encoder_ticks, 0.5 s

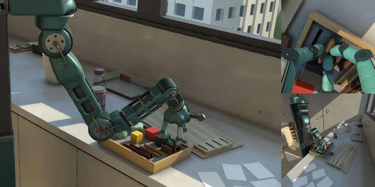R joints 10 21 108 22 -94 153, 519 -38 930, 0 0 -100, -90 -43 0, 11, tips 0 -16 152, 11 6 151, -11 6 151. Torso joints 695. Base. Camera -145 -1353 1663, 34 87 -35, 94 -34 7
2165,2287,3276,2298,977,3789,11,0,-16,152,11,6,151,-11,6,151,695,0,0,2048

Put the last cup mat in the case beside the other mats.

2165,2292,3281,2298,969,3793,15,0,-16,152,14,8,152,-13,8,152,695,0,0,2048
